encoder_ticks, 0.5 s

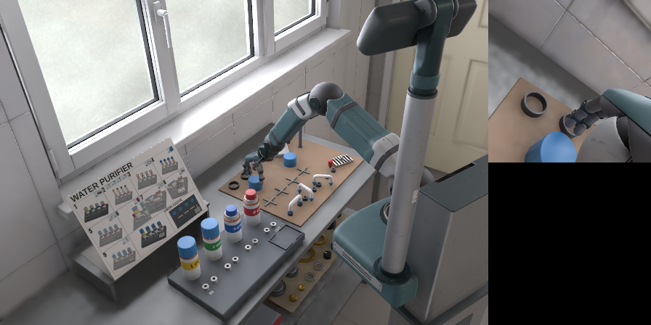R joints -7 60 83 -1 0, 722 92 63, 0 0 -100, 99 11 0, 69, tips 15 5 124, 21 89 126, 4 89 125. Torso joints 695. Base. Camera -571 822 1166, 72 -39 -57, -51 -86 -6
1973,2735,2993,2042,2048,69,15,5,124,21,89,126,4,89,125,695,0,0,2048

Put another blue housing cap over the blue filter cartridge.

1973,2765,2979,2026,2048,70,14,5,125,21,89,126,4,89,125,695,0,0,2048
